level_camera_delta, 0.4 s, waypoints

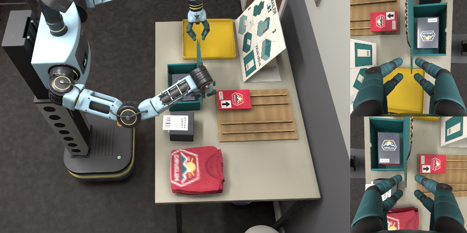R 96 1287 838, 9 93 34, 99 -11 3, 24, tips 19 -20 131, 19 20 131, -19 20 131, -19 -20 131. L 86 1287 1146, 11 94 -34, -99 10 -3, 23, tips 19 20 131, 19 -20 131, -19 -20 131, -19 20 131. Base. Camera 2328, -2 87 48, 100 2 0

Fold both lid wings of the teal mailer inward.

R497546519500499500499t500500500i500500499m500500500r500499500 L498546485501501500501t500499500i500500500m500500500r500500500 B500500500
